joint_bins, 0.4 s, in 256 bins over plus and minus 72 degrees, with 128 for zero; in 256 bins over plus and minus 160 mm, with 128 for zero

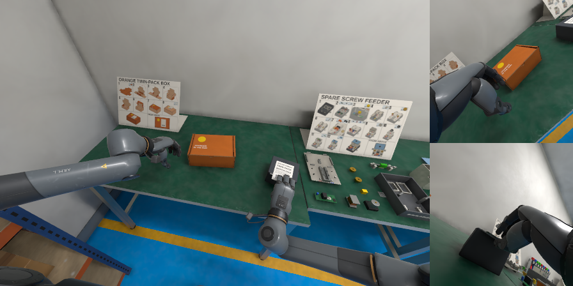R joints 31 50 -87 95 -59 -95 128, 539 -192 883, 86 -27 -44, 41 -14 90, 9, tips 17 33 124, 25 59 125, 6 58 125, -14 59 121. L joints 14 89 -35 132 42 -39 56, 519 246 965, 9 -11 -99, -97 24 -11, 45, tips 17 -16 124, 26 -77 125, 6 -78 125, -15 -78 121. Torso joints 682. Base. Head 9 43. Camera 132 13 1442, 72 12 -68, 16 -99 0

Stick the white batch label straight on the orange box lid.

128 128 128 129 128 128 128 0 128 133 128 128 124 128 128 125 128 128 124 127 128 128 128 128 128 128 128 119 128 128 128 128 128 128 128 128 128 128 128 128 128 128 128 128 128 128
